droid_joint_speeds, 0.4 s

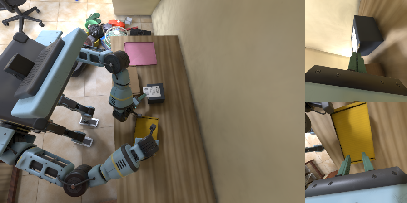R joints 117 16 -69 62 85 -100 -51, 628 -93 155, -2 17 -98, 99 13 0, 34. L joints 138 -3 -143 98 71 -105 57, 551 208 82, 48 85 -23, -27 -10 -96, 2. Torso joints 360. Base. Camera 585 -210 1022, 3 38 -92, 97 22 12

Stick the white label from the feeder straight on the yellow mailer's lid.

[0.00, 0.00, 0.00, -0.01, 0.00, 0.00, 0.00, 0.69, 0.02, 0.01, 0.01, 0.00, 0.00, 0.00, -0.02, 1.00, 0.000, 0.000, 0.000, 0.000]
